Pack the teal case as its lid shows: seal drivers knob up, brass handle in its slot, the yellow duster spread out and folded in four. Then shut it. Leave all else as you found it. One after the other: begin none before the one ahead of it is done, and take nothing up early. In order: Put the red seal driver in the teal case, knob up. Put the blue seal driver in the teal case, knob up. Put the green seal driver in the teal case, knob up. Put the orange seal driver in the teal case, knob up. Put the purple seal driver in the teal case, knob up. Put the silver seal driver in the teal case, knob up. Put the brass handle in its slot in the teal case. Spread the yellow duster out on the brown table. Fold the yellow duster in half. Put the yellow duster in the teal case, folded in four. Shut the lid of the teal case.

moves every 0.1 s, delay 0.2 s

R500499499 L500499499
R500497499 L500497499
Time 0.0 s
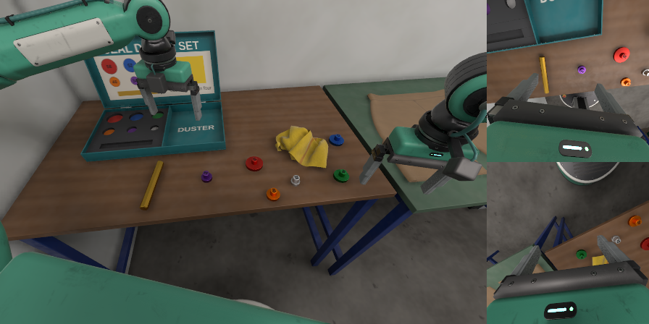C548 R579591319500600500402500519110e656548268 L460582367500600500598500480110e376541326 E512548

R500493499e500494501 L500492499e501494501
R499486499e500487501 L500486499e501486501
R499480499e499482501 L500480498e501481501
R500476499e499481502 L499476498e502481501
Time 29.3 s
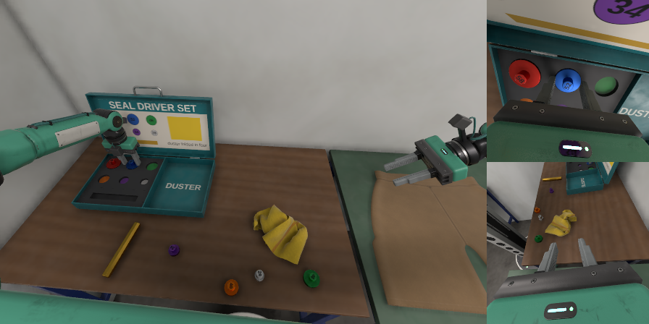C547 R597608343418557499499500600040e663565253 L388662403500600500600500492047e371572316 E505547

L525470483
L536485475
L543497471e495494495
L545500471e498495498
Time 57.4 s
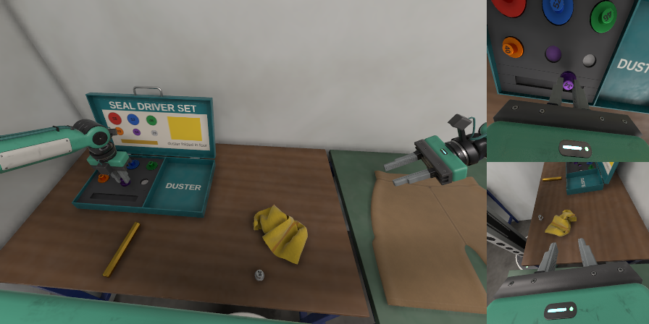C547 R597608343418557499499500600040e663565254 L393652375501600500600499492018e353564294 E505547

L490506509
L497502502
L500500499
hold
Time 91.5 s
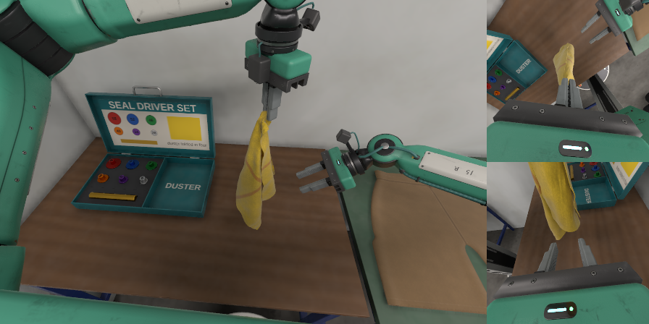C547 R541621346418557499499500600040e652573282 L516564345500600500558500419002e423523337 E505547

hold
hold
R495493505500499500500
R491486511500497500500
R488482516500496500500
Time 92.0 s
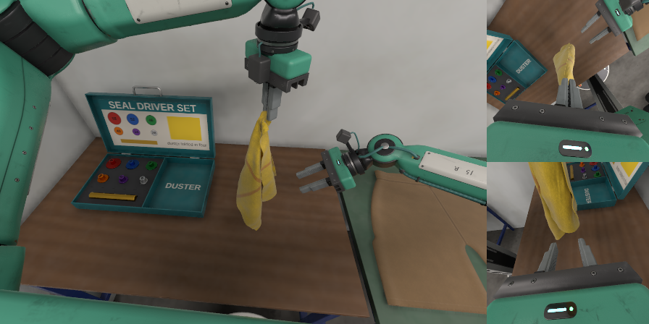C547 R541621346418557499499500600040e652573282 L516564345500600500558500419002e423523337 E505547

R486481517500496500500
R487482515500496500500
R490485512500497500500
R495491505500498500500
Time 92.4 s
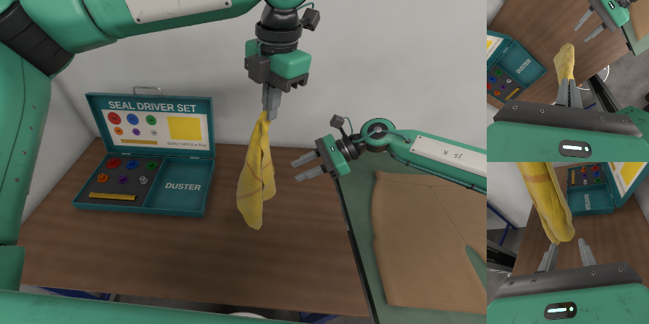C547 R537614352418557495494500600040e647572290 L516564345500600500558500419002e423523337 E505547

R498496501
R499499499
hold
L499499499
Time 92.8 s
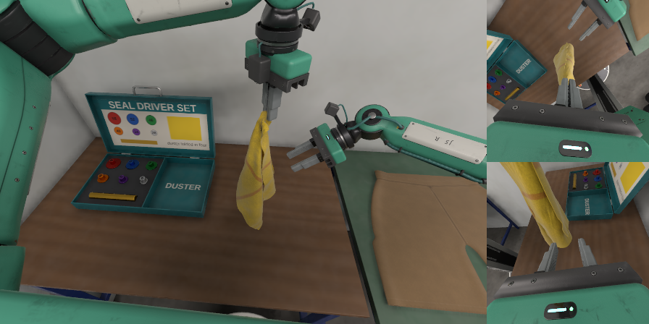C547 R535610356418557492490500600040e644571294 L516564345500600500558500419002e423523337 E505547

hold
hold
hold
hold
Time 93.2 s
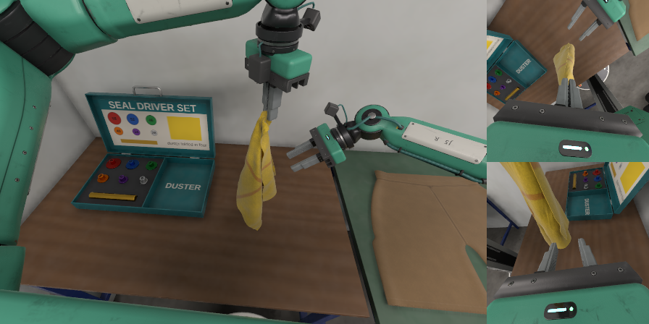C547 R534610356418557492490500600040e644571294 L516564345500600500558500419002e423523337 E505547

R493503498500500499490
R487508497
R482511496e492502510
R481513496
R481513495
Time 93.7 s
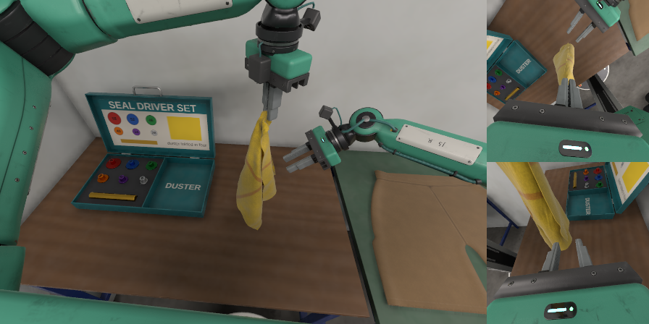C547 R531613355419558492490500600030e643572296 L516564345500600500558500419002e423523337 E505547

R481513495
R484511496
R486509496
R492505498
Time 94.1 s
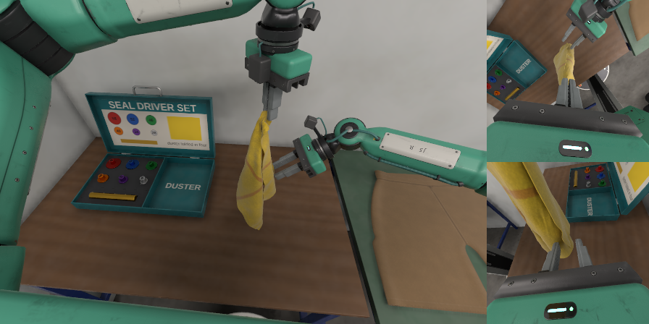C547 R524618354419557492490500600030e639574300 L516564345500600500558500419002e424523337 E505547

hold
hold
R499498499501500500470
hold
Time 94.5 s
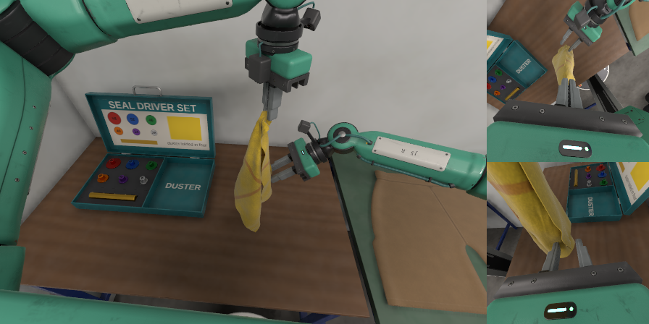C547 R521621353419558492490500600030e638575301 L516564345500600500558500419002e424523337 E505547

R499499499500500500500
hold
hold
hold
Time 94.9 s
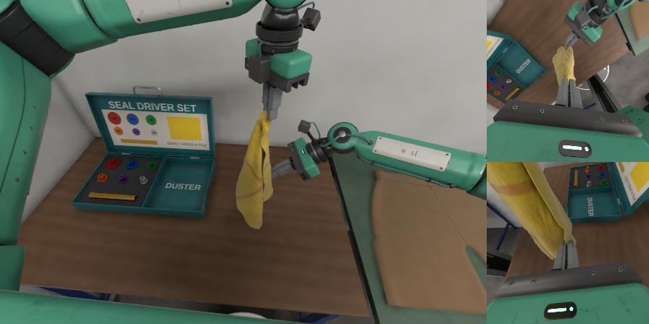C547 R521621353419557492490500600002e638575301 L516564345500600500558500419002e424523337 E505547

hold
hold
hold
R503497502500501498500 L498501503500505499500
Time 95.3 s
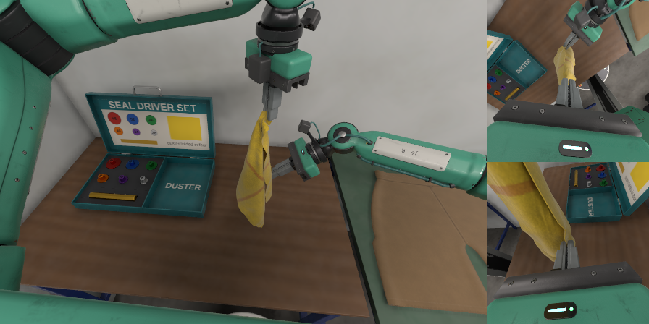C547 R521621353419557492490500600002e638575301 L516564345500600500558500419002e424523337 E505547

R507494507500501495500 L497504509500511499500
R511491512500501492500 L495507516500518500500
R514488516500502490500 L495509521501523500500
R517487518500502489500 L495509523501526500500e500512504
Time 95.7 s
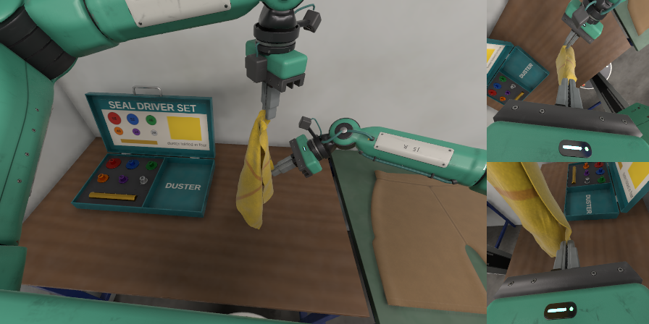C547 R522620355420560493491500600002e638573302 L516565347501600499552499414002e423525338 E505547

R518487518500502488500 L494510523501527500500e500512504
R518486517500502488500 L494510524500528500500e501513504
R518486518500502488500 L494511524500528500500
R518486519500502488500 L495510524501528500500
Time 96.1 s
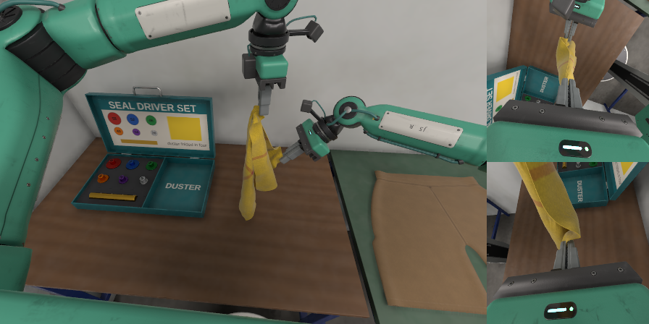C547 R531614364432574495494502600002e636564304 L514570358500600499511499401002e423531340 E505547

R518486518500502488500 L495510523501528500500
R518486518500502488500 L494510524500528499500
R518486518500502488500 L494510524500527499500
R518485518500502488500e486479511 L495510524501528500500e505508502
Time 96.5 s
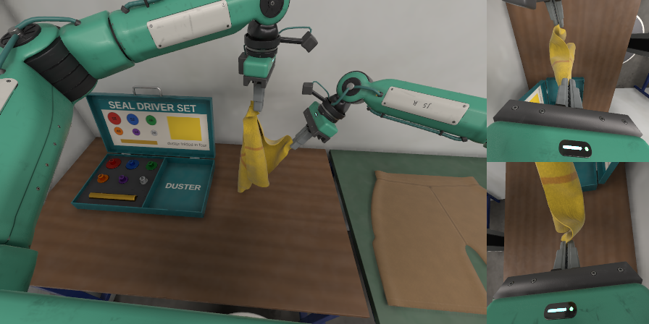C547 R539608373447584496497503600002e633555307 L512575369500600499468499405002e423537341 E505547

R518485518500502488500 L495511523501528500500e506506502
R519485518500502488500 L495510523500528500500
R519486518500502488500 L495510524500528499500
R519485518500502488500 L495510524501528499500
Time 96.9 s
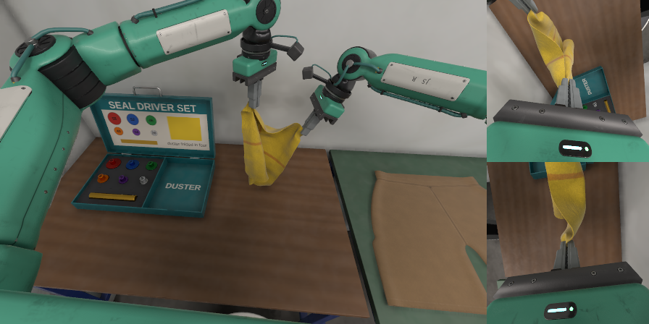C547 R548602381462593497501503600002e629546311 L510580381500600499432499426002e425540342 E505547

R518485518500502488500 L494510524501528500500
R518485517500502488500 L494510524501528500500
R518485517500502488500 L495510523500527499500e512506502
R518484517500502488500 L495510522500527499500e513505502
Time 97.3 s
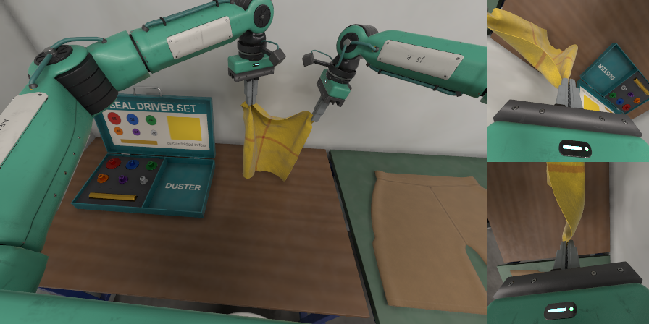C547 R555597389477597498503503600002e622540314 L508584390500600498410499456002e428544343 E505547

R517486516500502489500 L495509521501525500500e515504502
R512489512500502491500 L496507516501520500500
R508492507501501494500 L497503510501513500500
R504495502501500497500 L498501504501507500500
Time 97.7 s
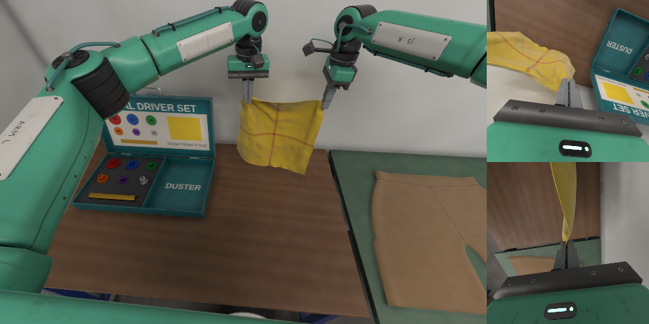C547 R564591398496600498507502600002e615534318 L506590402500600498400500498002e433547344 E505547

hold
hold
hold
L499499499
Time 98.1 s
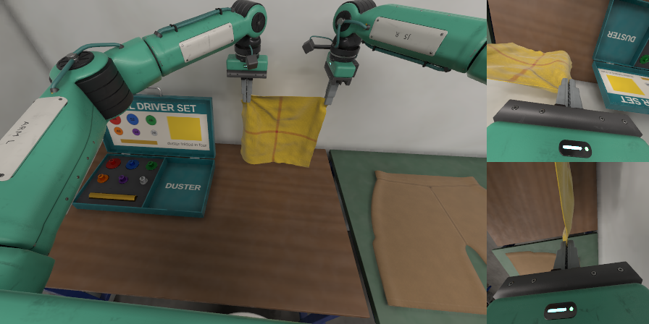C547 R566589399500600499507501600002e612532319 L506590404500600499400500508002e434547344 E505547

hold
hold
L500498498
hold
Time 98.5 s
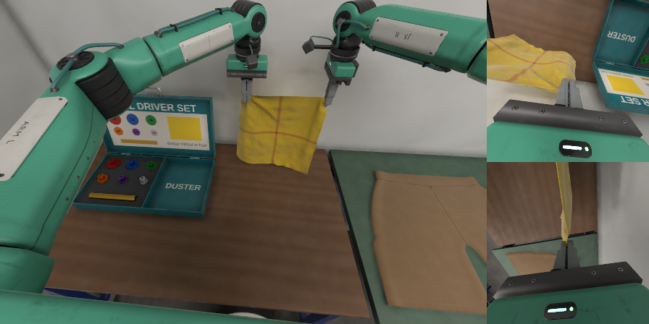C547 R566589399500600499507501600002e612532319 L505590404500600499400500507002e434547344 E505547

hold
hold
hold
hold
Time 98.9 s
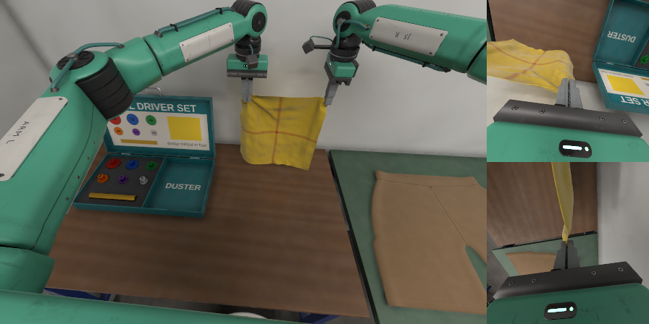C547 R566589399500600499507501600002e612532319 L506590404500600499400500507002e434547344 E505547

hold
hold
hold
hold
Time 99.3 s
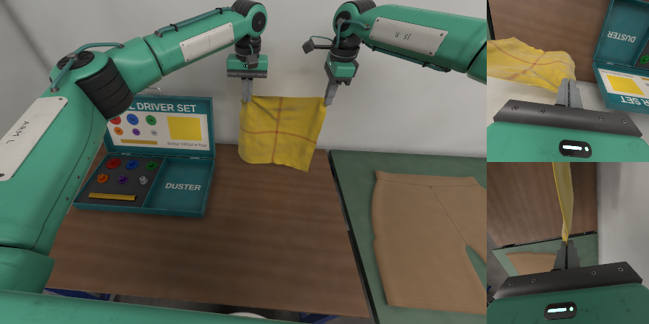C547 R566589399500600499507501600002e612532319 L506590404500600499400500507002e434547344 E505547

hold
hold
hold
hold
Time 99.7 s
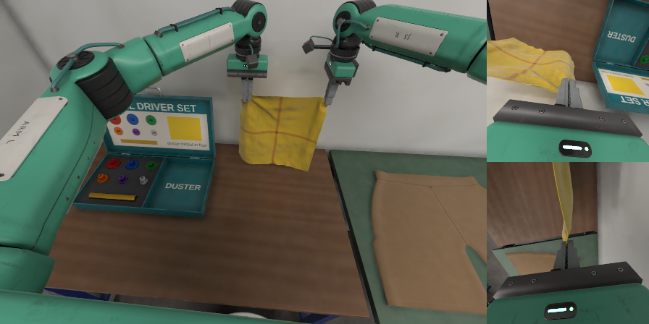C547 R566589399500600499507501600002e612532319 L506590404500600499400500507002e434547344 E505547

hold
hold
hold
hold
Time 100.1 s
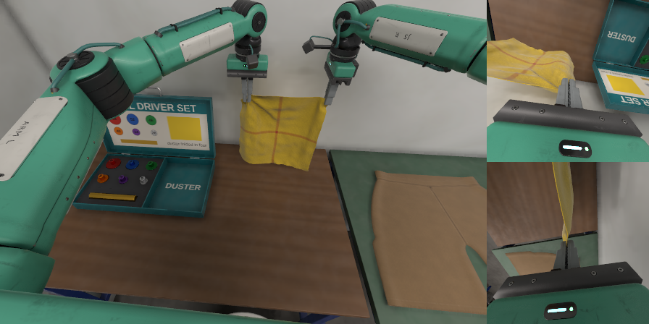C547 R566589399500600499507501600002e612532319 L506590404500600499400500507002e434547344 E505547

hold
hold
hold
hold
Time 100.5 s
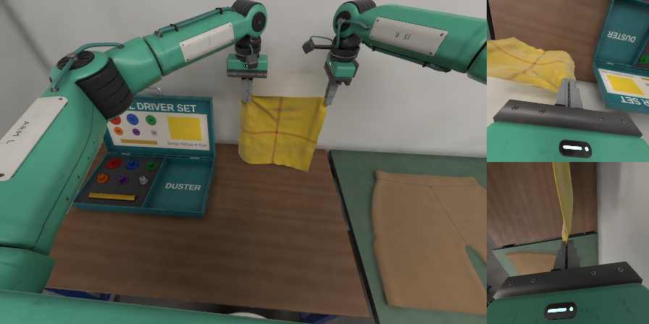C547 R566589399500600499507501600002e612532319 L506590404500600499400500507002e434547344 E505547

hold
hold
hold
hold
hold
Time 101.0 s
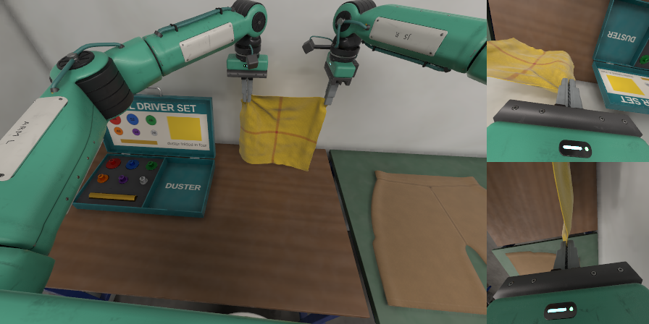C547 R566589399500600499507501600002e612532319 L506590404500600499400500507002e434547344 E505547

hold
R499507492 L499507491
R498516483 L498516483
R498526474 L497526474
R497534466 L496533466
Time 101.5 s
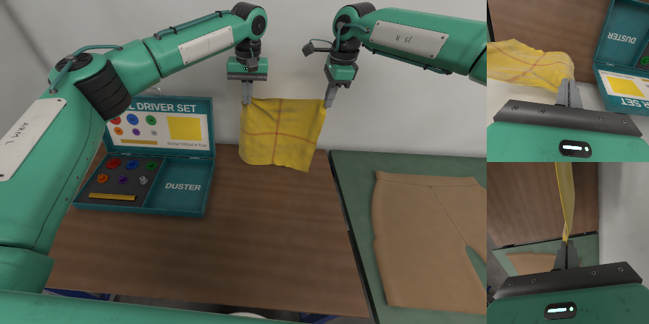C547 R566592397500600499507501600002e613533318 L506593402500600499400500508002e433548344 E505547

R497538462e520511489 L496538461e476520498
R497538462 L496539461e478519497
R496538461e508509497 L496539461e482521496
R496540461500500500500e515515492 L496540461e484523497
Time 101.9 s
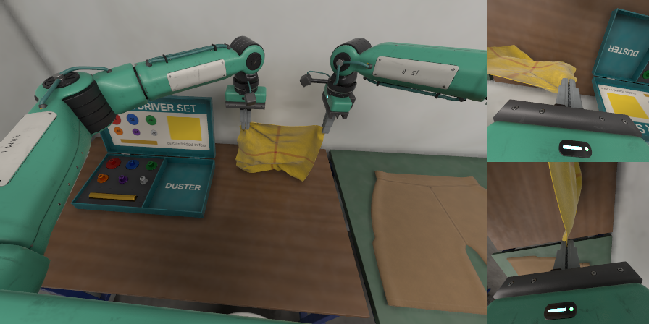C547 R565607382500600499507501600002e623537313 L504608387500600499400500507002e423556343 E505547

R497539462e516519491 L496539461e485522495
R498540462e513518492 L497539462e488522495
R497539461 L497539461e490522495
R496538462501500500500 L496539461e492522495
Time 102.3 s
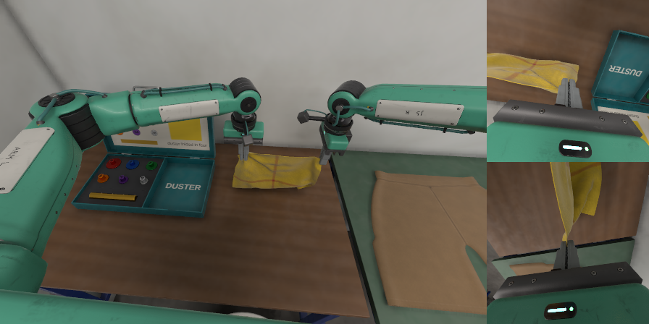C547 R564625366500600499507501600002e630543309 L503626371500600499400500507002e414565341 E505547

R496539462 L496539462501500500500
R497540461 L496539462
R497538462 L497538461
R497537461 L497538460
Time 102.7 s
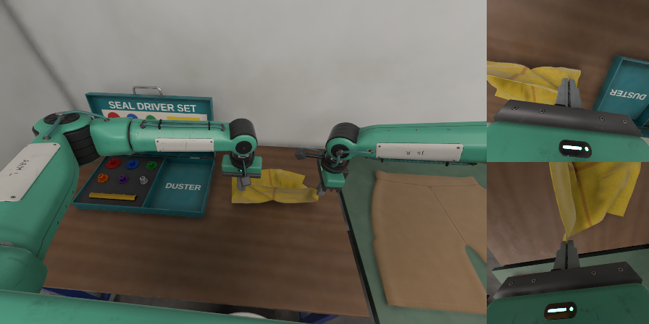C547 R562643349500600500507500600002e635550306 L502643354500600500400500507002e410574339 E505547

R497531462 L496531462
R497524463e503513497 L496524463
R496517462e501510498 L496517462
R496512463501501499500 L496511463e500510496
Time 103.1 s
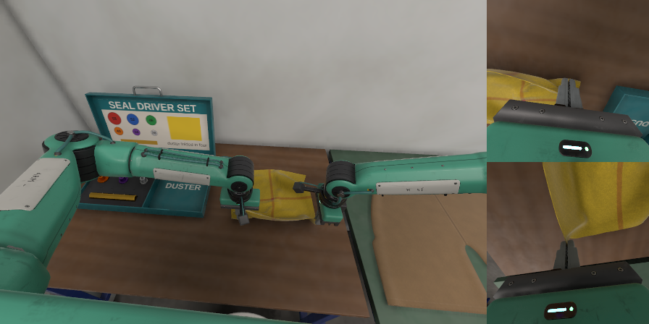C547 R561657335500600500507500600002e637558304 L501657339500600500400500507002e408584336 E505547

R497510465 L496510465e501508497
R497511468500500500500 L498511469
R498513480 L498514480
R499514492499500500523 L499514492500500500523
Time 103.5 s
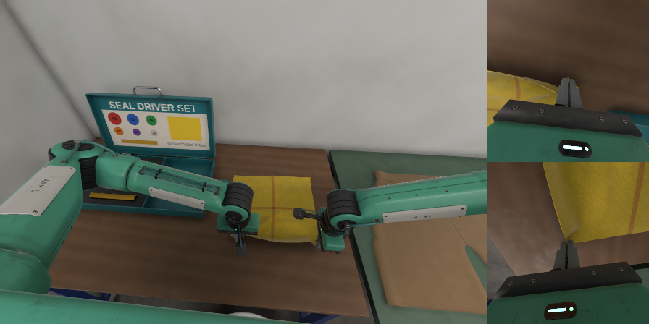C547 R560663319500600501508499600002e639562302 L499664324500600500400500507002e408590335 E505547

R499510499 L499510498
R499503499500500500500
hold
R500498497 L500498498
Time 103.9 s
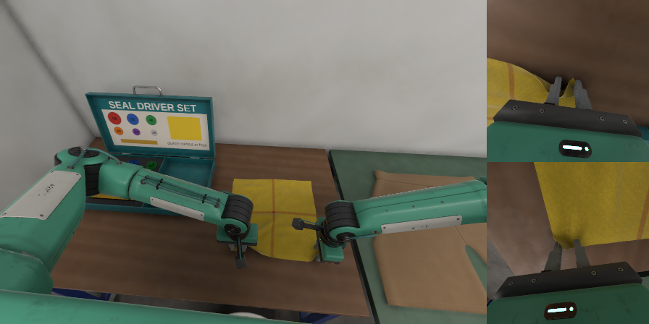C547 R560669314500600500508500600025e639567302 L499669318500600500400500507025e409594333 E505547

R499499491 L499499491
R498498484e504508494 L498498484
R498493482e508511489 L498493482500495500500
R498486484e508504490 L499486484500488500500
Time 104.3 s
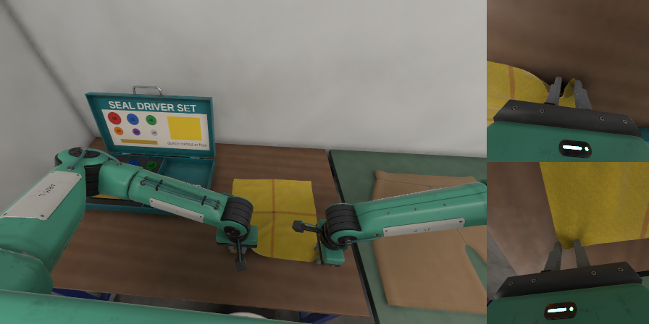C547 R559668311500600500508500600025e639567302 L499669316500600500400500507025e409594333 E505547

R499482490 L499482490500480500500
R500481496500500500517 L498481496500474500517
R500488500 L498488500500471500500
R501496502 L498496502500470500500
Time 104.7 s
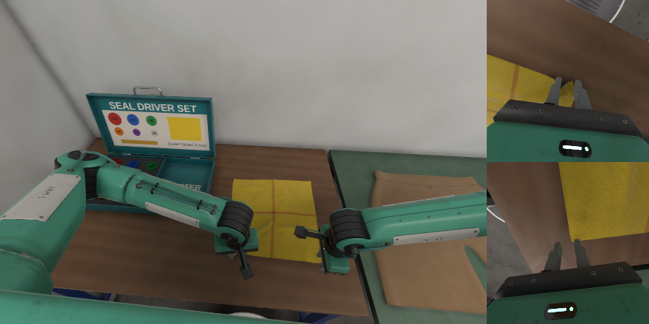C547 R559663306500600500508500600025e642569298 L498664311500600500401500484025e408595333 E505547

R501499502 L497500502500469500500
R501499501 L498500501500469500500
R501499501 L498499501500470500500
R502500501 L498500502500470500500
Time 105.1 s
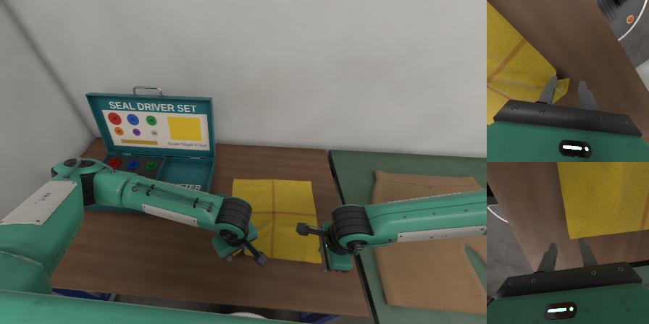C547 R560661307500600500508500600042e643567297 L498662312500600500419500442042e406599330 E505547

R502500502 L498500502500470500500
R501499502 L498500502500470500500
R501499501 L498500501500471500500
R501499501 L497499501501473500500
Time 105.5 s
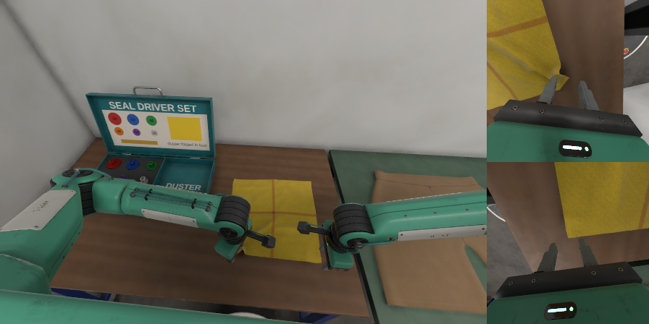C547 R561661308500600500508500600042e644567296 L497662313500600500454500411042e404605326 E505547

R501499500 L498499501501479500500
R500499500 L499499500500486500500
L499499500500493500500
hold
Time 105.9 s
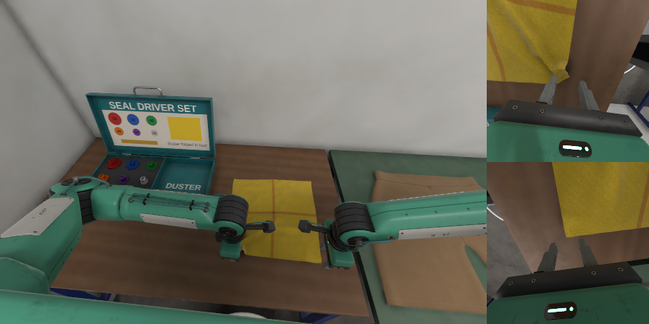C547 R561661309500600500508500600042e644567296 L496662314500600500488500401042e403609323 E505547

L500500499500500500500
hold
hold
hold
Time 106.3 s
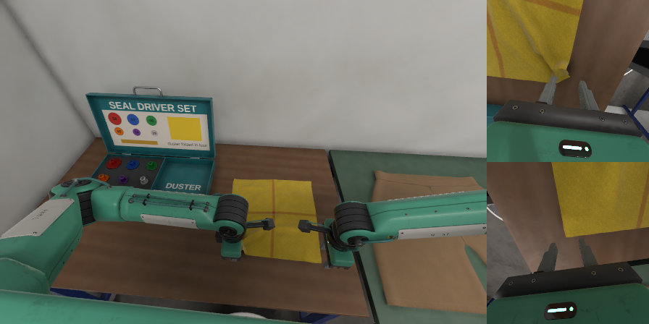C547 R561661309500600500508500600042e644567296 L497662314500600500493500400042e403610322 E505547

R496502500 L499502500
R490508501500501500500 L500508502500501500500
R486512501 L500513504
R485513502500501500500 L500513504500501500500
R489512501 L499512503
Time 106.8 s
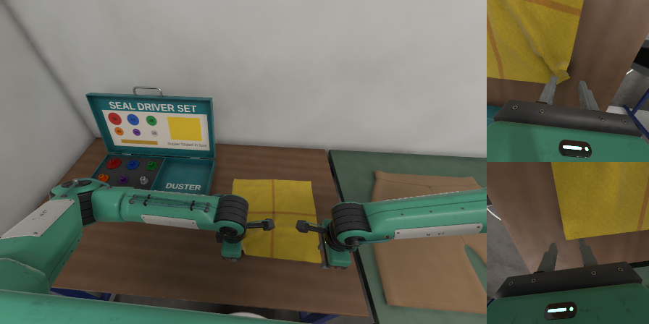C547 R559663309500600500508500600042e642568298 L497664315500600500492500400042e403610322 E505547

R495509500501501500500 L499509500500501500500
R499507499 L499507499
R500506499 L500507499
R499507499 L500507499
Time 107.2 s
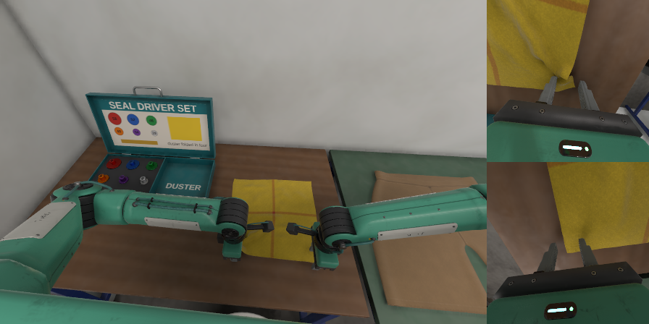C547 R555668310500600500510500600042e638573302 L497669316500600500490500400042e403612321 E505547

R499507499 L500507499
R500506499 L499507499
R500505499 L499505499
R500505499499500500460 L499504499499500500460
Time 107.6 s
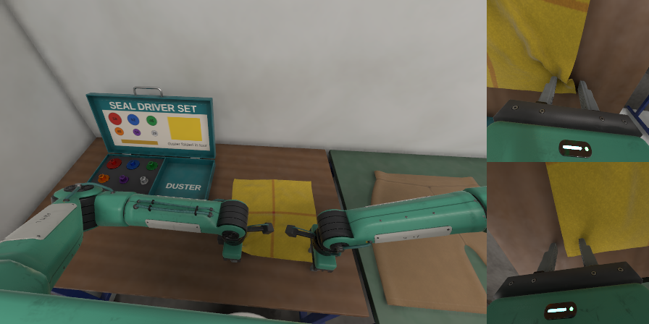C547 R555671310500600501510499599042e638575302 L497671316500600501490501400042e403613321 E505547

R500504499499500500460 L500503499499500500460
R500503499498500500461 L500503499499500501460
L499503498499500501490
R501502497 L499503497499500501495
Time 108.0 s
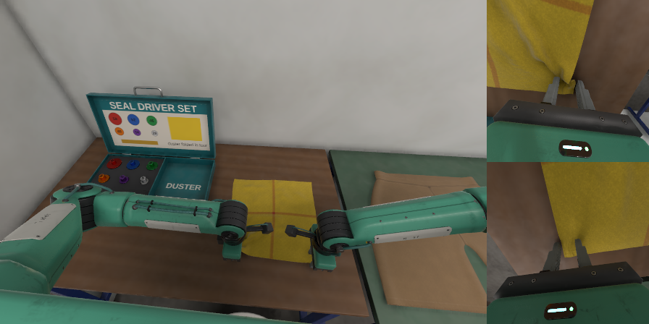C547 R555671311500600502510498599017e638575302 L497671317501600501490501400021e403612321 E505547

L499503497499500500494
L499502497499500500495
R500503498
L499503498
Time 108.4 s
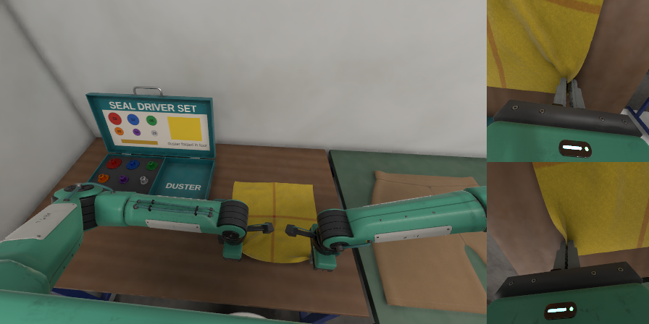C547 R555671310500600500510500599002e638575302 L497671317501600501490501400009e403612321 E505547

hold
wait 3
R500500498 L489500499
R500497498 L480496501
R500487502 L481487505
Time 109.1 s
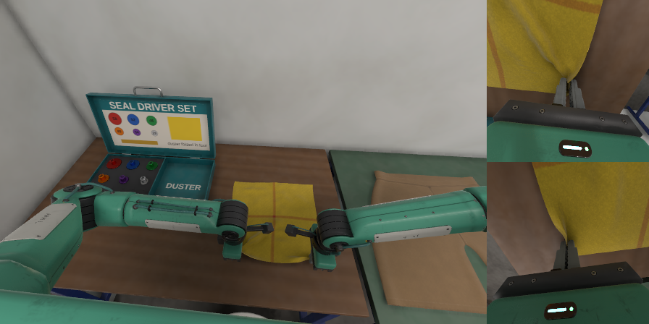C547 R555671310500600500510500599002e638575302 L497671316501600501490501400008e403612321 E505547

R501477509 L486479510
R503472521 L493473520
R505470531 L499470530
R507469536 L500469536
